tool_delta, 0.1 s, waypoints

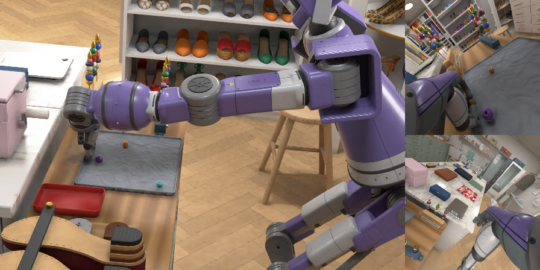R -40 459 1971, 0 100 0, -100 0 7, 96, tips 15 -12 123, 21 106 124, 4 106 125, -13 107 122. L -216 875 1543, 0 100 2, 2 2 -100, 8, tips 18 -30 106, 18 -63 108, 7 -43 74, -10 -40 66. Base. Camera 879, 4 46 89, 100 -9 0

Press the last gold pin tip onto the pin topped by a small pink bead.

R501500500 L500500500501500500493t500495500i501506500m500499499r500500500 B500500500
